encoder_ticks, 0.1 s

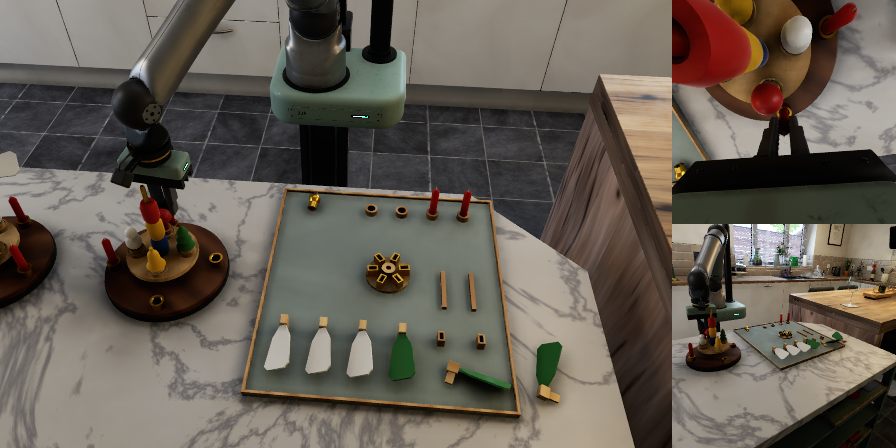R joints 4 39 -26 91 19 55 -30, 559 -213 942, -1 0 -100, -12 -99 0, 12. Torso joints 521. Base. Camera 1302 162 1699, -69 -6 -72, -9 100 0
2097,2489,1756,3088,2262,2672,1712,12,521,0,0,2048

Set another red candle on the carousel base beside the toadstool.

2098,2493,1757,3089,2264,2668,1711,0,521,0,0,2048
